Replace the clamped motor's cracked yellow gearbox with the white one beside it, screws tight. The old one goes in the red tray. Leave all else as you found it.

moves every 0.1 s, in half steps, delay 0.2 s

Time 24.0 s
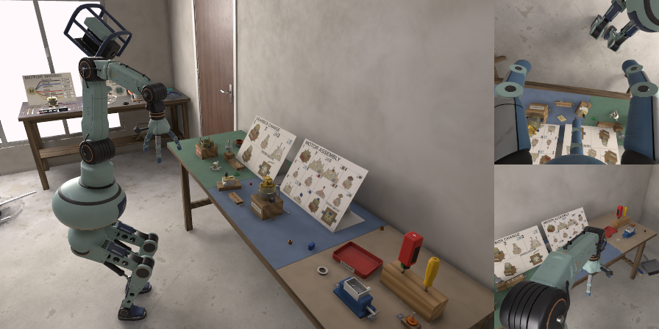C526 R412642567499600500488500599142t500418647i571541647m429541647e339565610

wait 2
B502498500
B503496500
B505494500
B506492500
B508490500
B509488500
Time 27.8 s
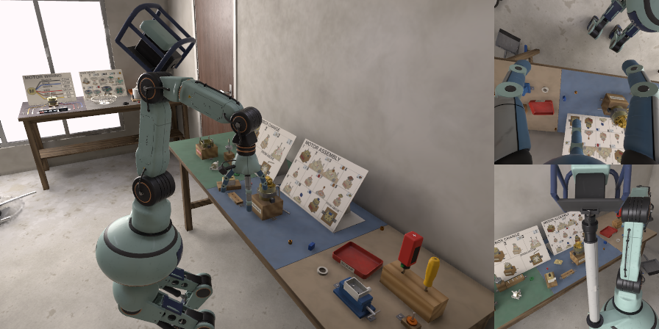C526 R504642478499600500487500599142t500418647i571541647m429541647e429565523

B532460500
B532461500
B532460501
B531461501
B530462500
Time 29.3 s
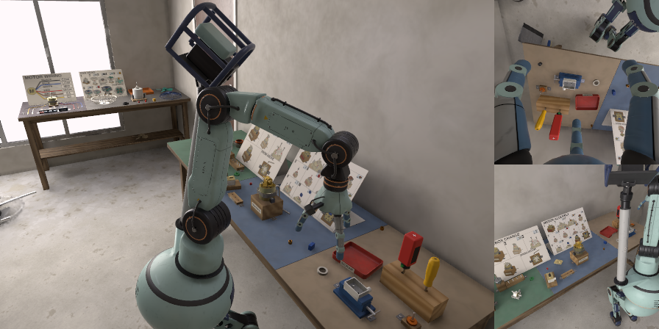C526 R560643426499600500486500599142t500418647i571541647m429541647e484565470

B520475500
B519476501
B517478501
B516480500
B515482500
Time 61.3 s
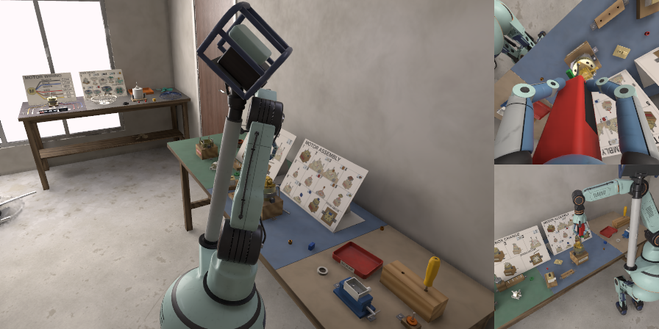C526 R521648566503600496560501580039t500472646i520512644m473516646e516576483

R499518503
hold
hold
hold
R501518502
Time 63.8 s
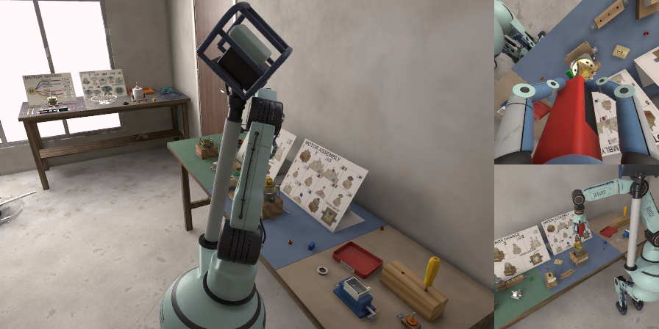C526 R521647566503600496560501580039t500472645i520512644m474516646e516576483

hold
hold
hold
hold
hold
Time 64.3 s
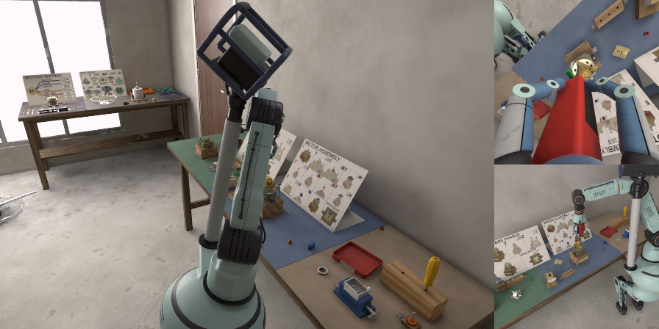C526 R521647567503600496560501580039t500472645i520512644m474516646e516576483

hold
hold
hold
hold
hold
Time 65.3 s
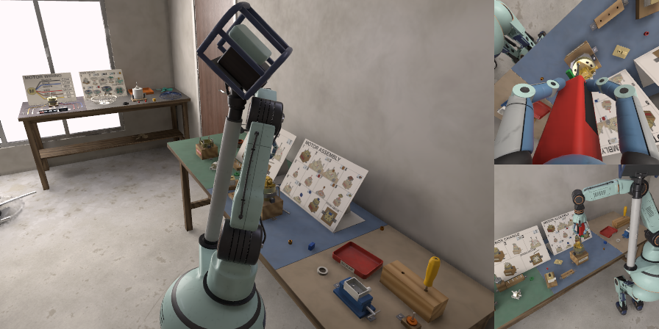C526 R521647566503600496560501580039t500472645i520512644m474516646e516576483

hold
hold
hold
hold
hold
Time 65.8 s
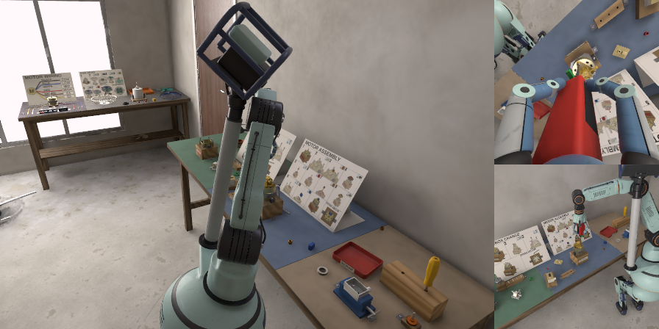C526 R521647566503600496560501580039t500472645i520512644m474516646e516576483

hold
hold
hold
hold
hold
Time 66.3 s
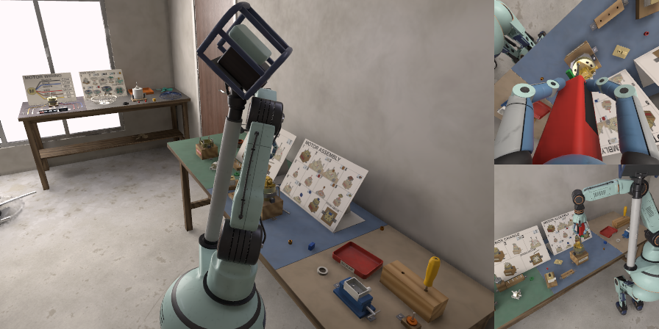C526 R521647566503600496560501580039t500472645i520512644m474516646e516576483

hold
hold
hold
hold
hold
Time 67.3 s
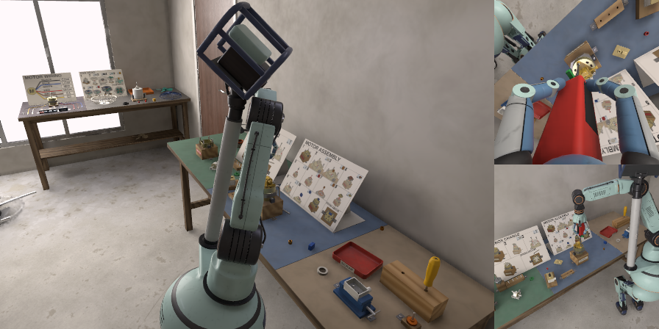C526 R521647566503600496560501580039t500472645i520512644m474516646e516576483

hold
hold
hold
hold
hold
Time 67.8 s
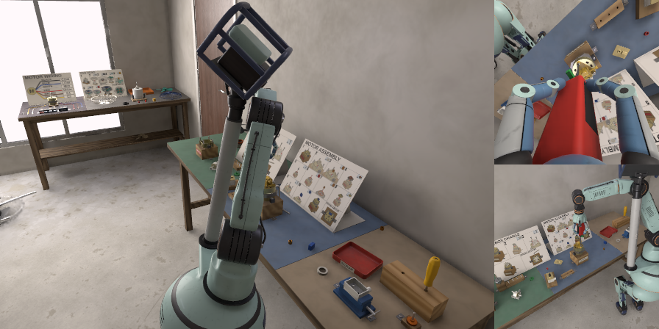C526 R521647566503600496560501580039t500472645i520512644m474516646e516576483

hold
hold
hold
hold
hold
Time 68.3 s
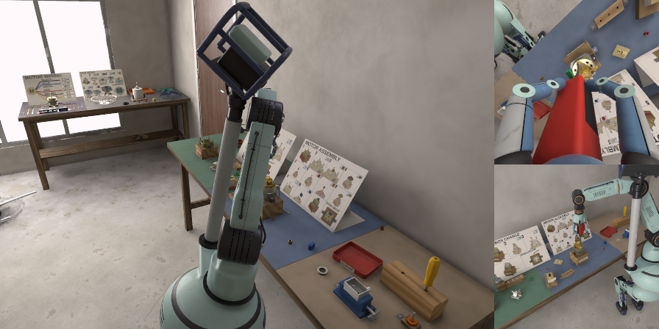C526 R521647566503600496560501580039t500472645i520512644m474516646e516576483

hold
hold
hold
hold
hold
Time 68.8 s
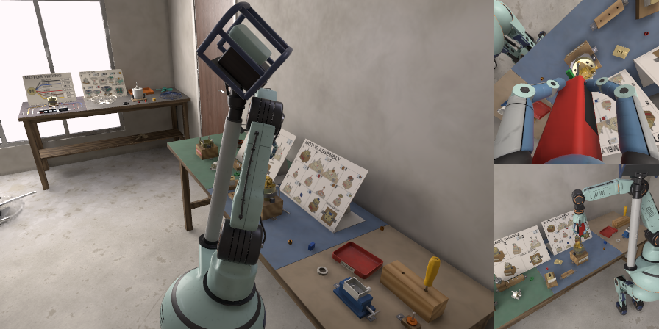C526 R521647566503600496560501580039t500472645i520512644m474516646e516576483

hold
R501510502498502501500
R501500502498504501500
R501486502
R501472497
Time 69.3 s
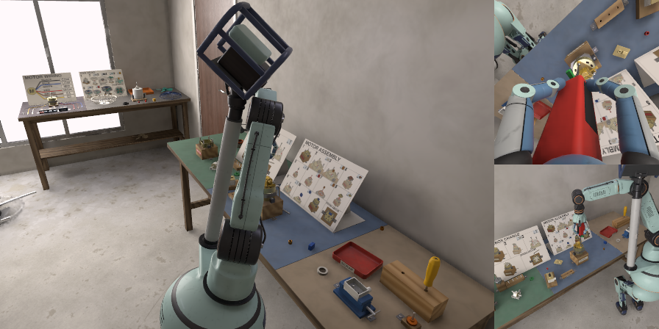C526 R521647567503600495561502579039t500472646i521512644m474516646e516577483

R506468490
R507482492
hold
R500498500
hold
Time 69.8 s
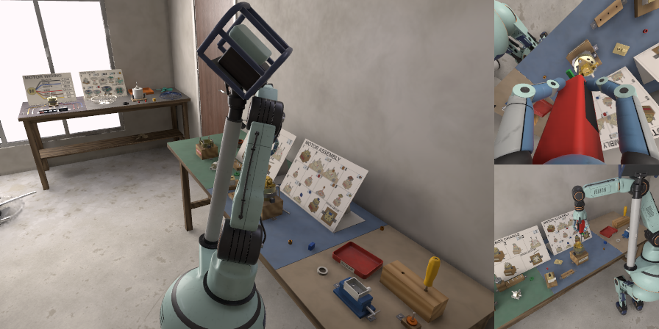C526 R522642566503600495561502579039t500472646i521512644m474517646e516576482

hold
R512488506
R527476511
R549464514
R567460506
R580478469
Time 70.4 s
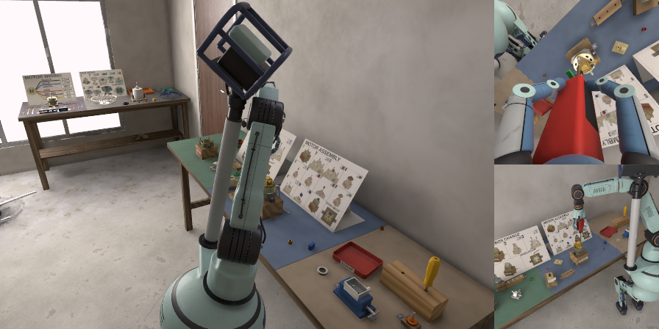C526 R525640567503600495561502579039t500472646i521512644m474517646e517577483

R589500427
R591510402501498497500
R591514397501494497500
R588516401499494498500i476488486m526481485
R588516401497494499500
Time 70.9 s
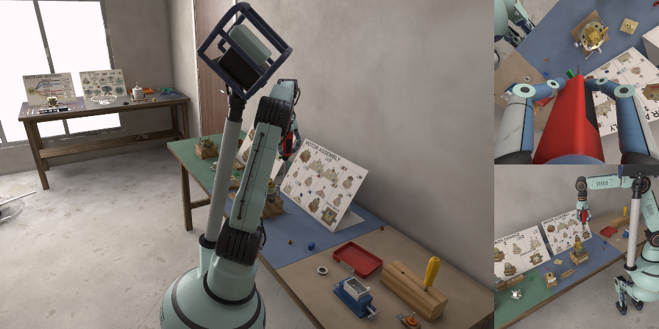C526 R546636555503600496561502579039t500472646i521512644m474517646e523574473

R588516401497494499500
R589516398499494498500
R589518398499494498500
R590516400499494498500
R592516399
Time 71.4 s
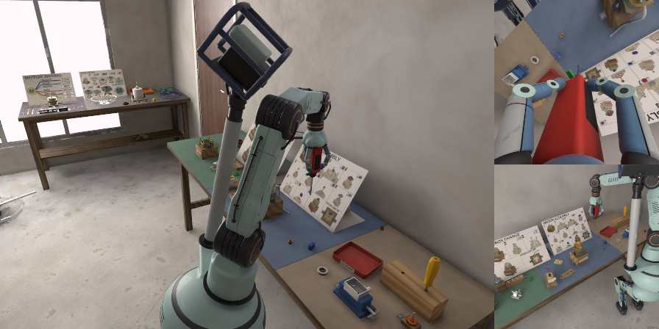C526 R570641527503600496556502583039t500472646i521513644m474517646e524569455

R590516400498496496500
R591518397498494496500
R588518401497494499500
R592518399497494499500
R591516402496494497500
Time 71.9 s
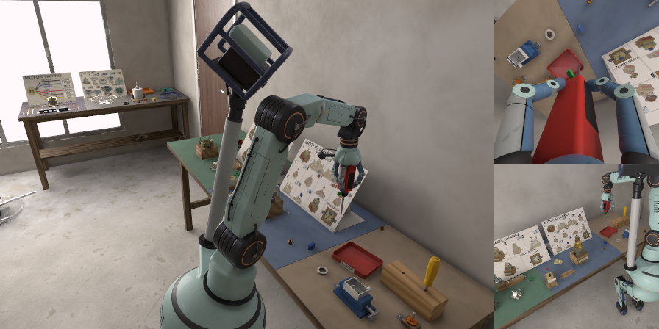C526 R591646503504600496552501585039t500472646i521513644m474516646e525568448

R590516400498494496500
R592518399499494498500
R590518400499496498500
R584518407496496497500
R570528423
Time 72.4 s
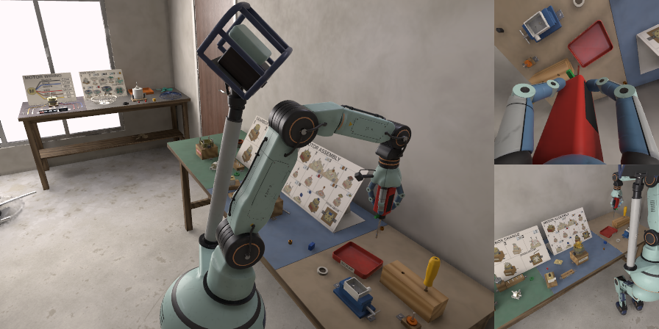C526 R617651472504600497547501588039t500472646i521513644m474516646e534571448

R547536449
R527536472
R511532490
R502524499
R499512503
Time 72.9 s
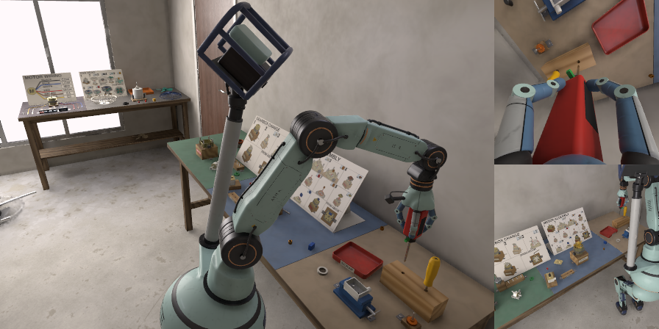C526 R633659454504600496545502589039t500472646i521513644m474516646e546577446

R499504503
hold
hold
hold
hold
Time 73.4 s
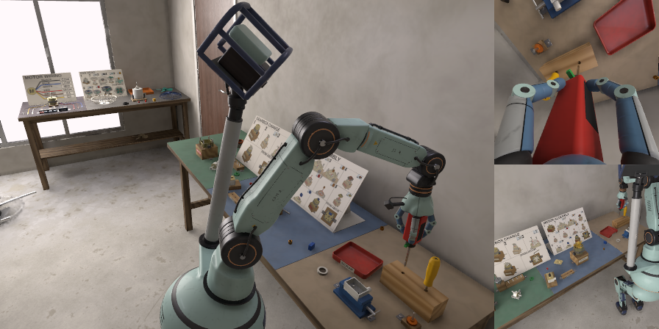C526 R633663454505600495545502589039t500472646i521513644m474516646e547577446

R500508500500506500500
R501518502500512500500
R503524501500512500500
R501526502500508500500
R500526500
R500528500
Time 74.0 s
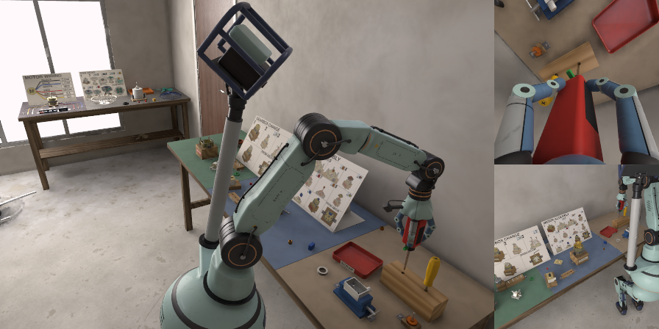C526 R633668455504600495551502586039t500472646i521513644m474516646e548578446

R500538500
R500548500
R500554500
R500548500
R498536501
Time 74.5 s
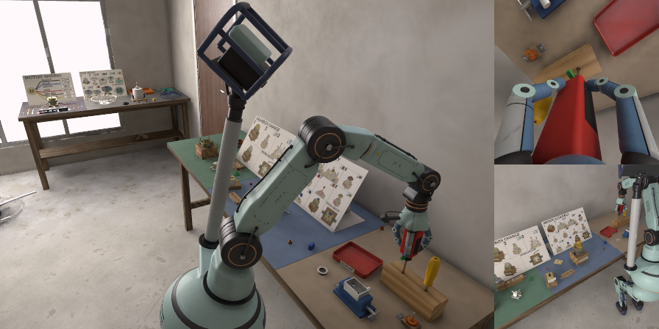C526 R633679455504600495552502585039t500472646i520512644m474516646e552580447

R498524501
hold
hold
hold
R499500498t500511496i488493494m515490494
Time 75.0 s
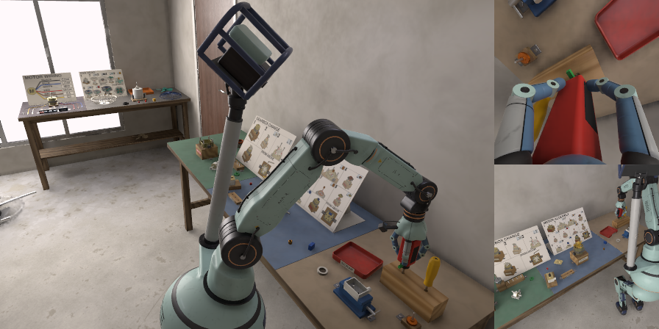C526 R633686455504600495552502585040t500472646i520513644m473516646e555583447

Rt500499500i499500500m501500500
Rt500498500i502501500m498501500
R500500500t500496500i503502500m497502500
Rt500493500i508504501m495502500
Ri510504502m495502500
Rm497501500
Rm499500500
Rt500499501i502501501
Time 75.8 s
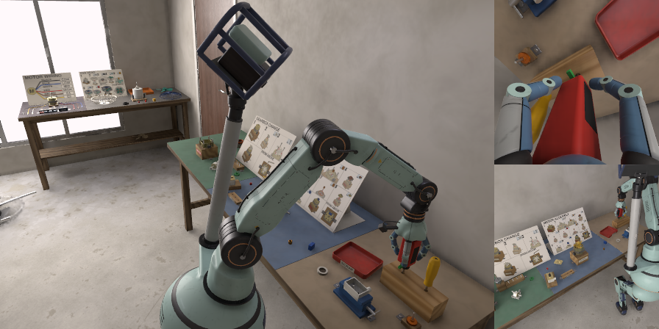C526 R633686455504600495552502585054t500465646i527517645m468519646e555583447

hold
Rm501499500
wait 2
R500484500
R500468500500504500500
R500454500503524501500
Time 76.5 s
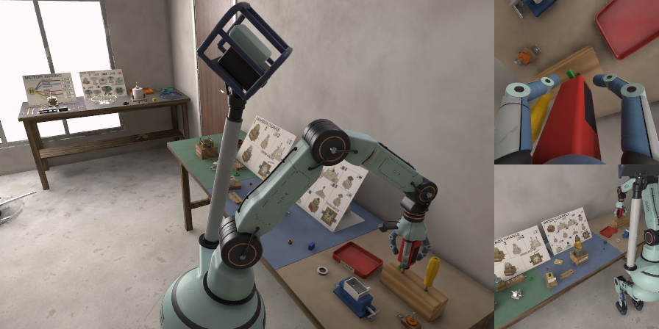C526 R633686455504600495552502585059t500462647i532518647m468519646e555583447

R500446500504548500500
R500442500504560498500
R500440500504564498500
R500440500504566500500
R499440498504566500500
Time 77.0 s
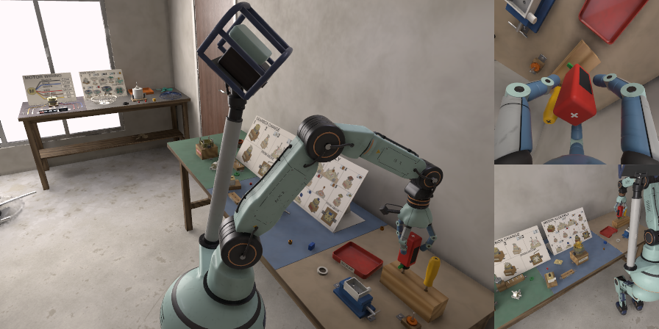C526 R633672455504600496579500562059t500463647i532518647m468519646e551580446

R496442497504564500500
R492444497504564500500
R480450490503564501500
R466460481503564501500
R455480475503566501500
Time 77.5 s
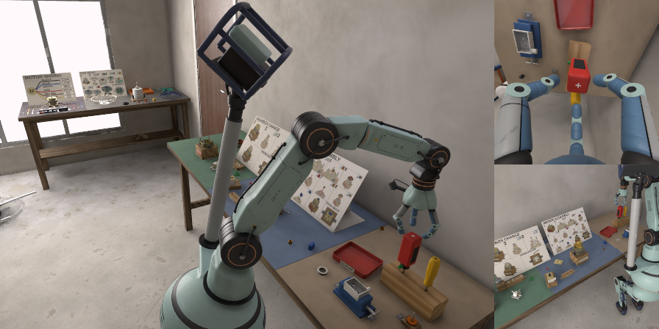C526 R632656454502600498600498504059t500463647i532518647m468519646e547577445

R450494473503566501500
R449502471503564501500
R449504471503564501500
R447506472504564503500
R445506473504564503500
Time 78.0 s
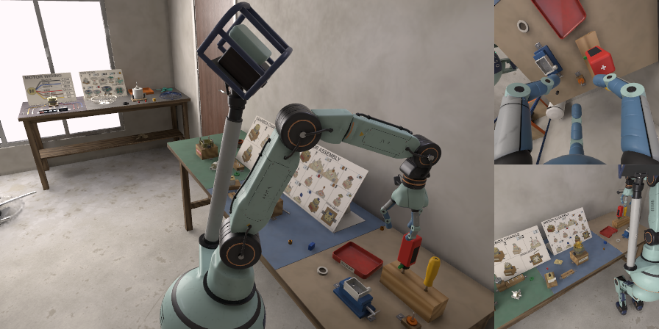C526 R619653447501600499584498446059t500463647i532518647m468519646e535571443

R443506469501552502500
R443508469501538502500
R453510476501520502500
R467510482
R484508490498500501500
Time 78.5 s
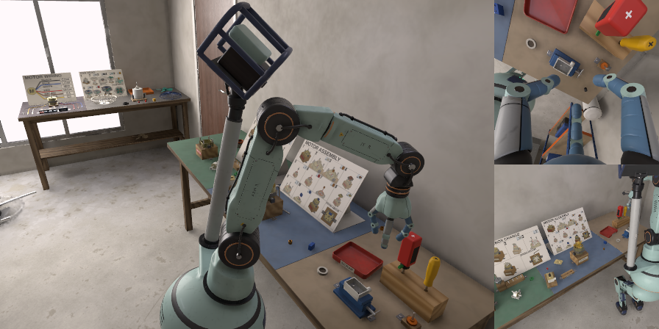C526 R605654440500600501552500414059t500463647i532518647m468519646e522567441

hold
R500500500
hold
hold
B500502501
B499505503
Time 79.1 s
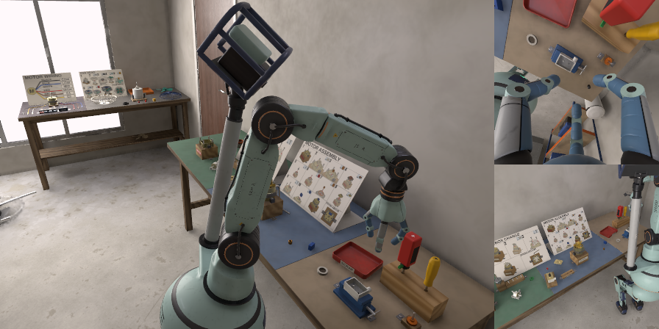C526 R601656438500600500549500413059t500463647i532518647m468519646e519566441

B498508505
B497511508
B496514510
B496517512
B495520514
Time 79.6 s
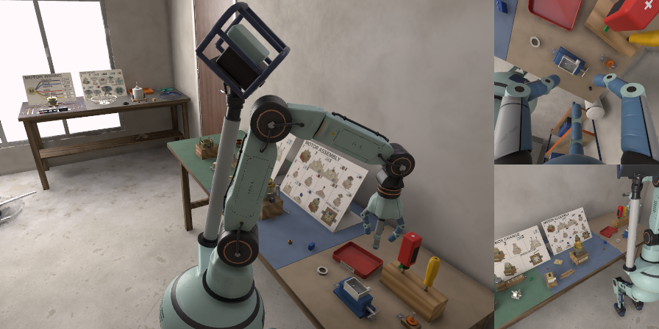C526 R600656442500600500551500414059t500463647i532518647m468519646e518566445

B494523516
B493525517
B493527519
B493530521
B492532522
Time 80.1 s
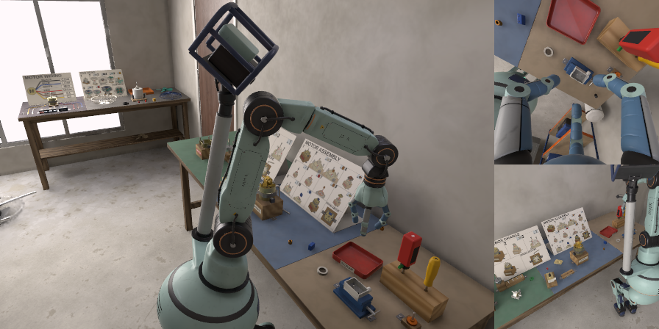C526 R595656458500600500555500417059t500463647i532518647m468519646e513566456

B491534523
B490535524
B490536525
B490537526
B490539527
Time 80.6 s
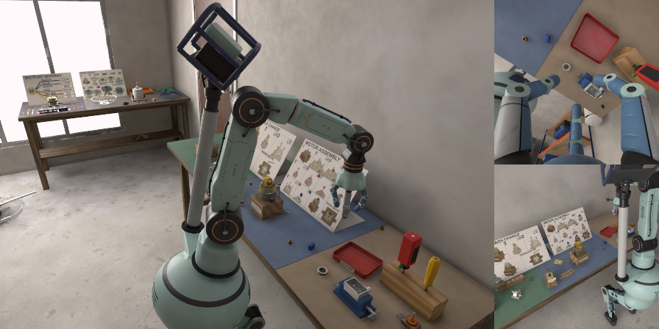C526 R586656482500600500562500422059t500463647i532518647m468519646e504566473

B490539528
B490539527
B489539527
B489539527
B490539527
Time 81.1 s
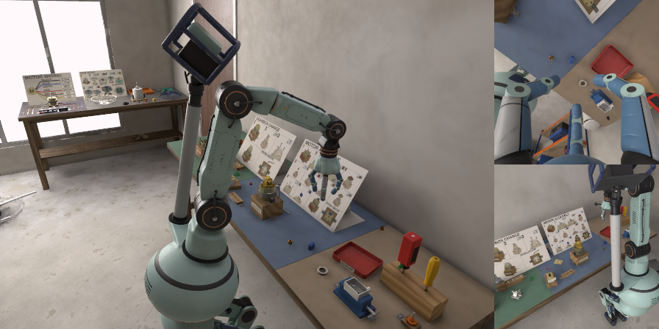C526 R572656509500600500570500428059t500463647i532518647m468519646e492566492

B490538526
B490537526
B491536525
B491534524
B492532522
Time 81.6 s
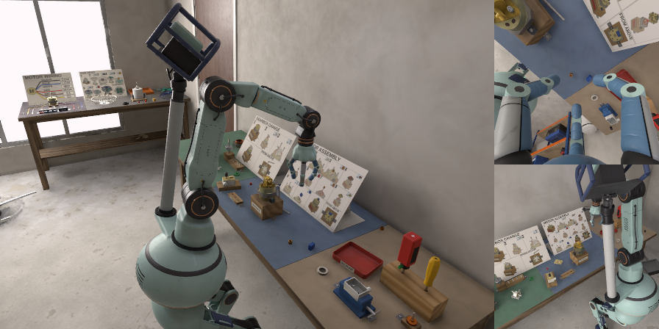C526 R556656535500600500577500436059t500463647i532518647m468519646e478566509

B492530521
B493528520
R500500500 B493526518
B494523516
B495520514
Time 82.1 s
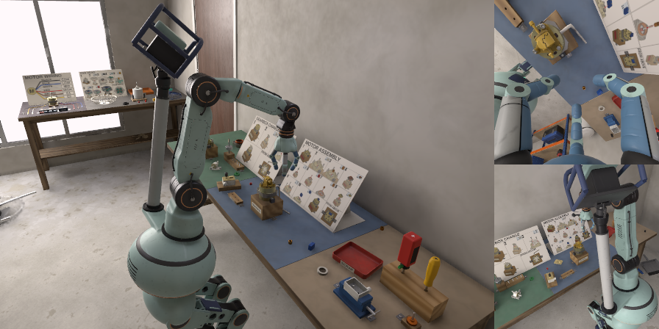C526 R541656555500600500582500442059t500463647i532518647m468519646e465566523

B496517512
B496515510
B497512508
B498509506
B499505504
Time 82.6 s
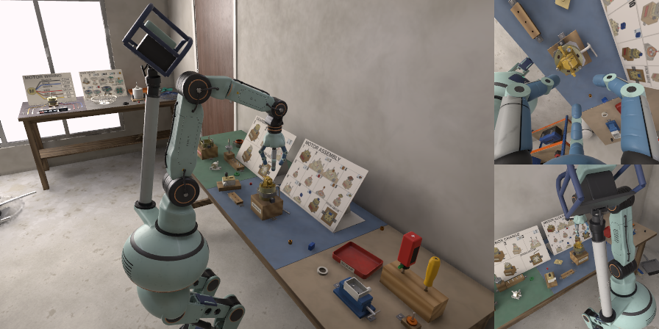C526 R531656566500600500585500447059t500463647i532518647m468519646e457566530

hold
hold
hold
hold
hold
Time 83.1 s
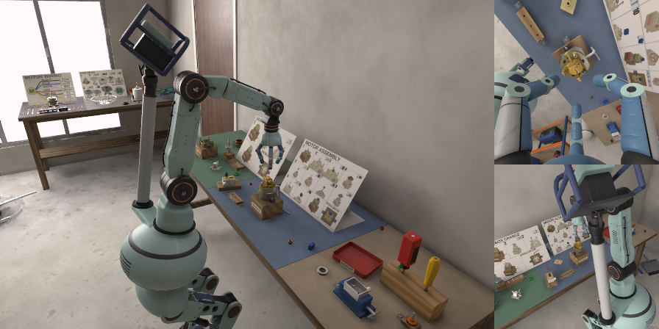C526 R529656569500600500585500448059t500463647i532518647m468519646e455566532

R495512504
R492526511
R490542511
R493550508
R497544504
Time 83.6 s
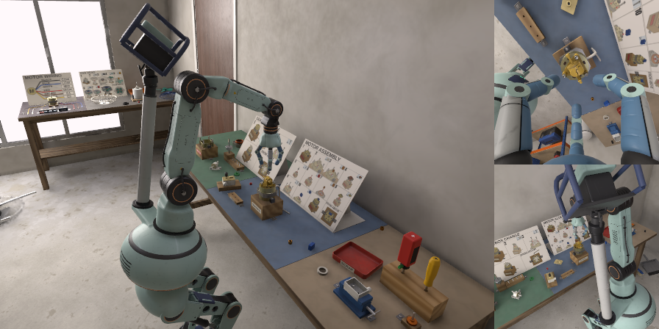C526 R528659570500600500585500448059t500463647i532518647m468519646e455566533

R498532501
R498520501
R500512500
R500506500
hold
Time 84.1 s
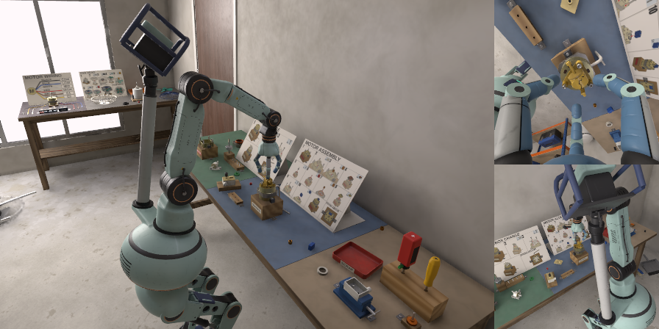C526 R527669571500600500585500448059t500463647i532518647m468519646e459567534

R500500500
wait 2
R500518500t500513500i489494500m510494500
R500534500
R500540500t500513499i489494499m510494500
R498538501t500512499i489494499m510494500
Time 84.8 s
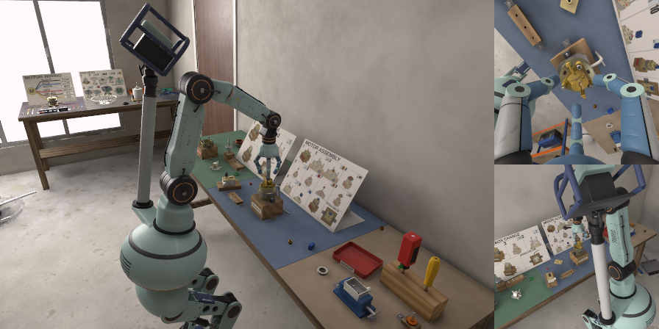C526 R527671571500600500585500448055t500465647i531518647m469518646e459567535

R498524501t500506500i494496500m510494500
Rt500503498i494496497m504498498
Rt500510494i483490490m514492491
Rt500519489i473485482m524486483
Rt500521489i471484482m526485483
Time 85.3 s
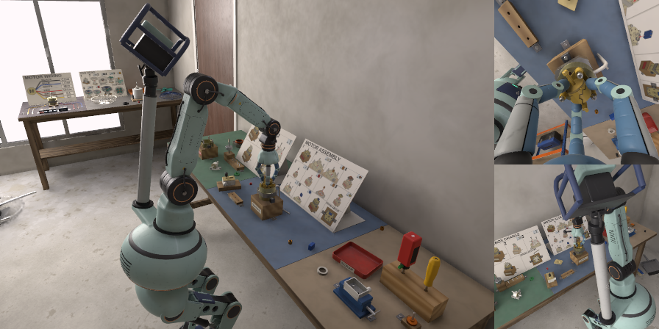C526 R527678571500600500585500448030t500478647i522512648m480512648e462568537

Ri472485483
hold
hold
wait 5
R499484498
R499468498
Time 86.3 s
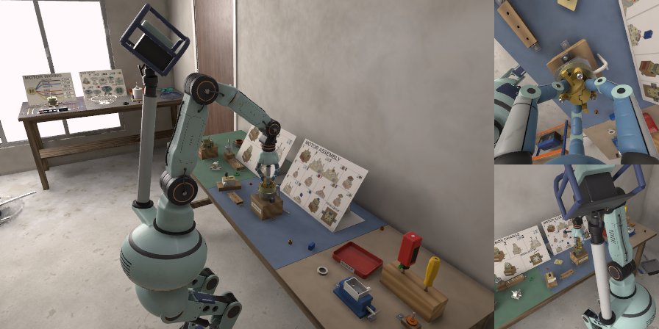C526 R527678571500600500585500448027t500480645i520511645m481511645e463568537

R499452498500504500500
R500450491500510500500t500514494i478490489m519489490
R504478467500528500500t500513495i481493491m517489491
R513514443500548500500t500514494i480492490m519488490
R517542428500558500500t500517492i477490487m522487487
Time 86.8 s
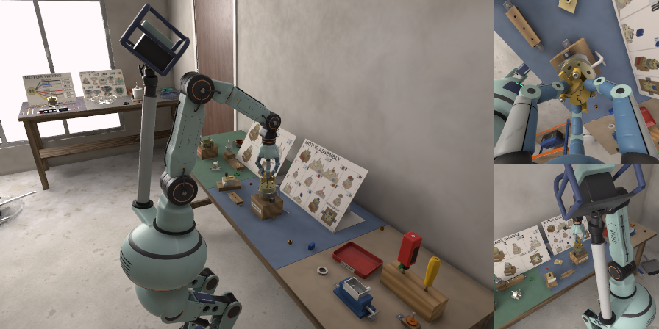C526 R527670570500600500583500445026t500480645i519510645m481512645e459567534

R517558423500564500500t500519490i475488485m525486484
R516564422500566500500t500520489i474488484m526485483
R516566422498564501500
R516566422498564501500t500519490
R514566422499564498500
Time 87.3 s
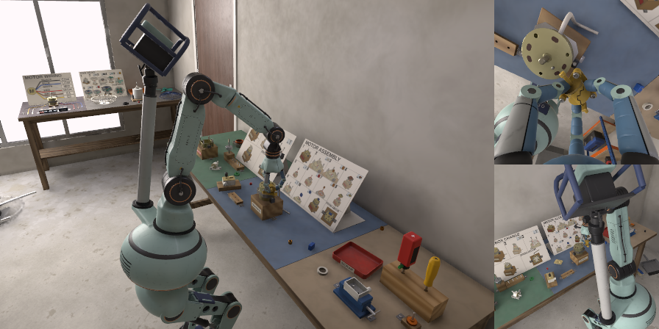C526 R530680552500600501544501410026t500480645i519510645m481512645e462568534

R514568427499564498500
R512570437499558498500
R509570454497542499500
R506562475497522499500
R501548488
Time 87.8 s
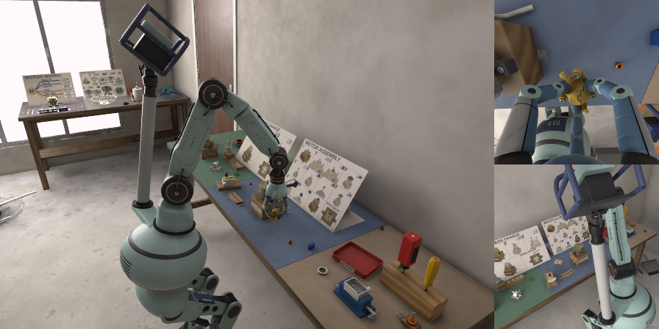C526 R534699533500600501487501401026t500481645i519510645m481512645e475572533

R500532496
R500520500500500500500
R501514502t500513494i479492490m519487489
Rt500512495i481493491m517488490
Rm518488490
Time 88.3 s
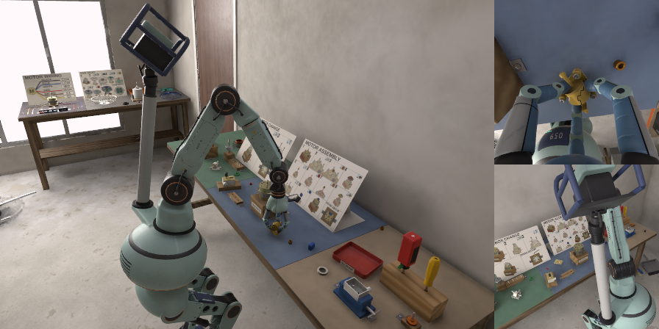C526 R534710529500600500477500403026t500481645i519510645m481512645e485577533

Rm519488489
hold
hold
R501502497
R501508497504500503500
R502510499505500506500
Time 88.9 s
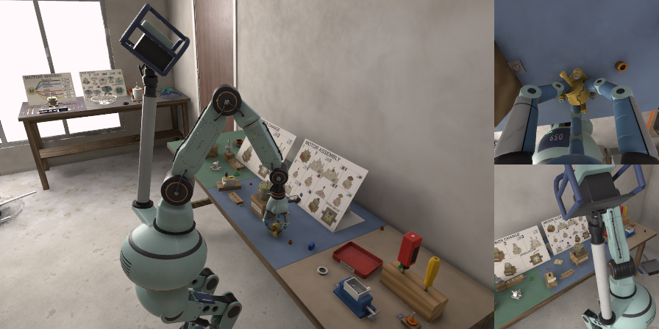C526 R535711529500600500477500403027t500480646i518511645m480511646e485577533

R504510498505500506500
R503508496
R504504494
R504502494
R504504494
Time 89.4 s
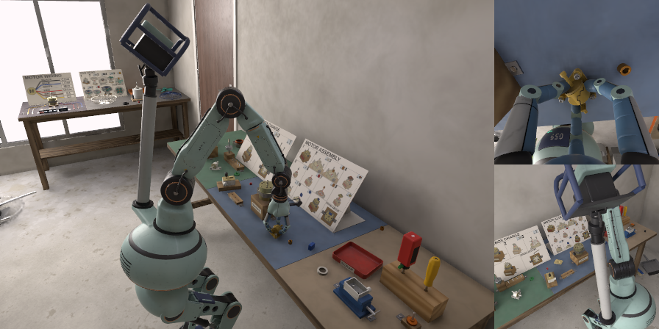C526 R535713528496600503477503403027t500480646i518511645m480511646e489579532

R506504493
R504504494
R501506497
R500506500
R500500500t500513494m521489489
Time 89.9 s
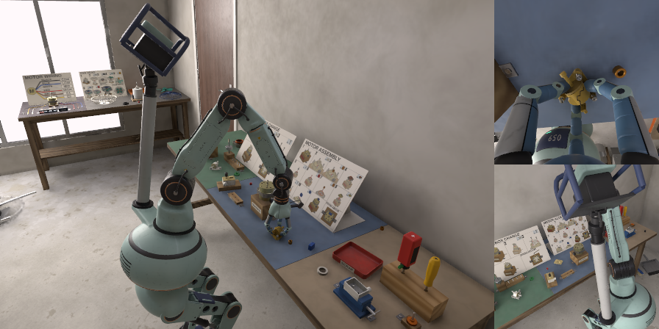C526 R536714527497600504477503403027t500480646i518511645m480511646e490580531

Rt500515493i479491489m523488487
hold
R500500500
hold
hold
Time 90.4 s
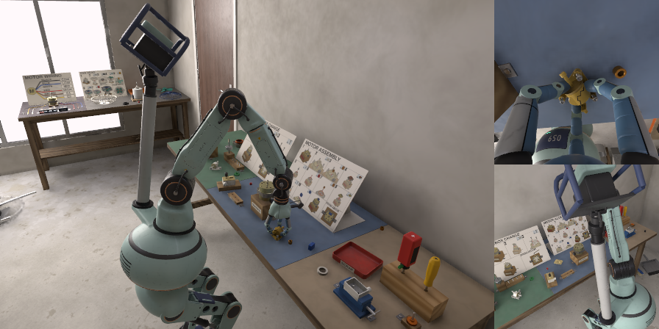C526 R536715527497600504477503403027t500480645i518511645m480512646e490580531

Rt500513493i481492490m520488488
Rt500506498i491496497m510494496
Rt500499500i501500500m499500500
Rt500497500i502501500m498501500
Rt500496500i504502500m497502500
